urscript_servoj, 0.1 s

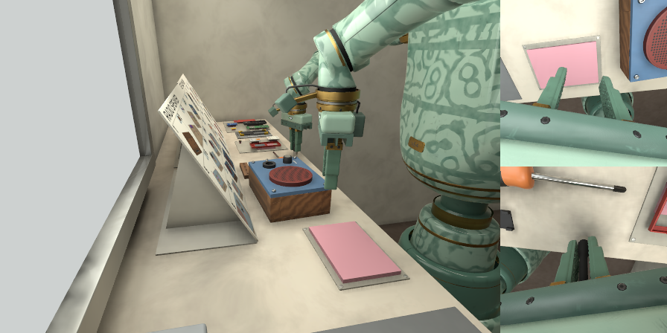R joints 70 69 -93 117 92 -82 47, 369 -330 831, -1 0 -100, 47 -88 -1, 14. L joints 107 39 -116 119 110 -81 90, 401 158 934, 1 0 -100, -21 -98 0, 46. Torso joints 336. Base. Camera 556 629 1145, -3 -93 -37, -100 4 -3
servoj([1.2155, 1.2087, -1.6257, 2.0350, 1.5992, -1.4346, 0.8215]) # right
rq_move(222) # right
servoj([1.8663, 0.6784, -2.0297, 2.0852, 1.9162, -1.4144, 1.5779]) # left
rq_move(148) # left
set_torso([0.336])
set_base([0.000, 0.000, 0.0000])

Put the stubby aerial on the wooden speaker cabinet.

servoj([1.2897, 1.2033, -1.5995, 2.0869, 1.7011, -1.5460, 0.8932]) # right
rq_move(255) # right
servoj([1.8656, 0.6790, -2.0296, 2.0842, 1.9161, -1.4140, 1.5762]) # left
set_base([0.000, 0.000, -0.0003])
